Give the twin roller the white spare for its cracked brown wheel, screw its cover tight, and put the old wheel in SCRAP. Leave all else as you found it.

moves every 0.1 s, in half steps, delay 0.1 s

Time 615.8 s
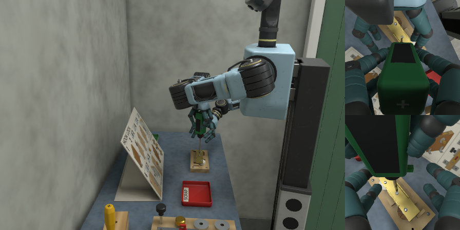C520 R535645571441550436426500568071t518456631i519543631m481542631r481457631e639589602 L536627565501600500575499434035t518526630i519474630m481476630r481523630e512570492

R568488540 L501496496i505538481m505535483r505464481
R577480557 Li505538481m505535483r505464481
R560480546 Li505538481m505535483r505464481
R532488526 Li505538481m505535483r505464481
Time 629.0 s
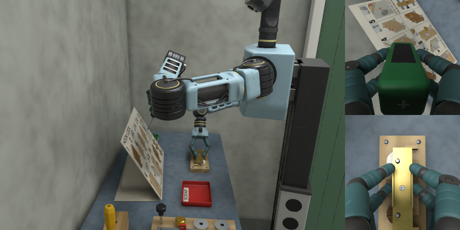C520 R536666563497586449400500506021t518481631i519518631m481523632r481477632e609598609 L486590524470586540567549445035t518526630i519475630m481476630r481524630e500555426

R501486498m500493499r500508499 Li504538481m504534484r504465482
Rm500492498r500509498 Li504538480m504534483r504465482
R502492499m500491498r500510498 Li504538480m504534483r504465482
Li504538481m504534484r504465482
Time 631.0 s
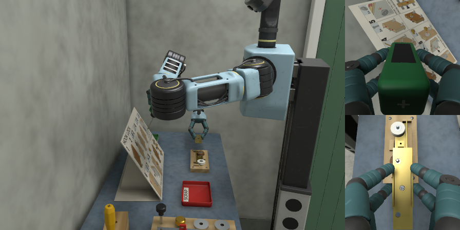C520 R536654593497578438400501506022t518481631i519519631m481522632r481478632e611587618 L486590524470586540567549445035t518526630i519475630m481476630r481524630e500555426

R502566557m500480493 Li504538481m505534484r505465482
R503574526r500520493 Li504538480m505534483r505465482
R503566505m500479492 Li504538480m505534483r505465482
R502548499r500521492 Li504538481m505534484r505465482
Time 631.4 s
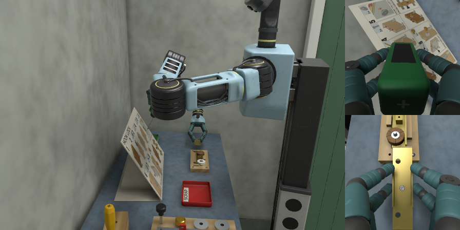C520 R537665604497575434400501506022t518481631i519519631m481522632r481478632e605591616 L486590524470586540567549445035t518526630i519475630m481476630r481524630e500555426

R503530497m500478492 Li505537481m505534484r505465482
R502516499r500522492 Li505538481m505534484r505465482
Rm500477491 Li505538480m505534483r505465482
Rr500523491 Li505538480m505534483r505465482
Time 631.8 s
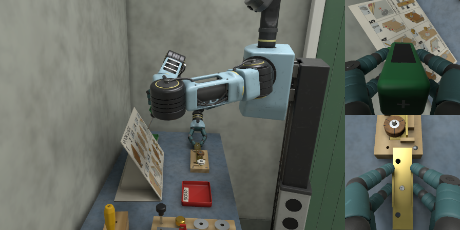C520 R537671604497576435400501506022t518481631i519519631m481522632r481478632e602594614 L486590524470586540567549445035t518526630i519475630m481476630r481524630e500555426

Rm500476491 Li505538481m505534484r505465482
Rr500524491 Li505537481m505534484r505465482
Li505538481m505534484r505465482
Rt500490500i500510500m500485493r500515493 Li505538480m505534484r505465482
Rt500487500i500513500m500489494r500510494 Li505538480m505534484r505465482
Rm500491494r500508494 Li505538481m505534484r505465482
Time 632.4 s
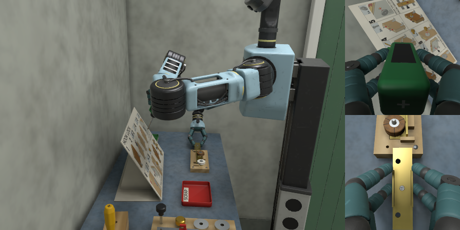C520 R537671604497576435400501506032t518476631i519524631m481522631r481478631e602594614 L486590524470586540567549445035t518526630i519475630m481476630r481524630e500555426

Ri500506500m500493496r500507496 Li505537481m505534484r505465482
Rm500495497r500506497 Li505538481m505534484r505465482
Rm500496498r500504498 Li505538480m505534484r505465482
Rm500498499r500503499 Li505538480m505534484r505465482
Rm500499500r500501500 Li505538481m505534484r505465482
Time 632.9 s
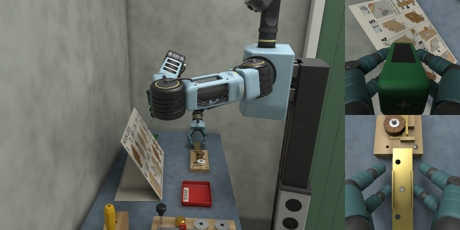C520 R537671604497576435400501506048t518468631i519532631m481523629r481477629e602594614 L486590524470586540567549445035t518526630i519475630m481476630r481524630e500555426

Rm500501501r500499501 Li505537481m505534484r505465482
Rm500502501r500498501 Li505538481m505534484r505465482
R501494498m500503501r500497501 Li505538480m505534484r505465482
R501486498m500505501r500495501 Li505538480m505534484r505465482
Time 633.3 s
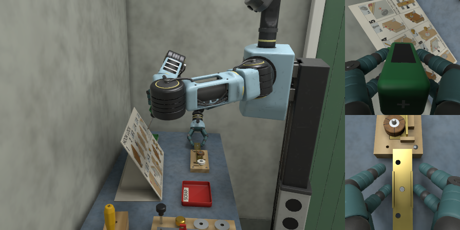C520 R537671604497576435400501506048t518468631i519532631m481525629r481475629e602594614 L486590524470586540567549445035t518526630i519475630m481476630r481524630e500555426

R503470497500502500500m500506501r500494501 Li505538481m505534484r505465482
R504448495500504500500m500505501r500495501 Li505537481m505534484r505465482
R503436490501512498500 Li505538481m505534484r505465483
R502444484502524499500 L503496497i505538480m505534484r505465482
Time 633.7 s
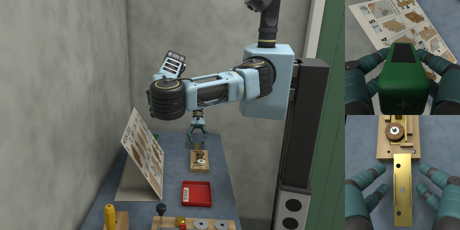C520 R537665603496576435400501507048t518468631i519532631m481531631r481469631e605592615 L486590524470586540567549445035t518526630i519475630m481476630r481524630e500555426

R504462478502534499500 Li505538481m505534484r505465482
R503478474501540498500 Li505538481m505534484r505464482
R504486472501544498500 Li505538481m505534484r505464482
R502490471501544498500 Li505538481m505534484r505464482
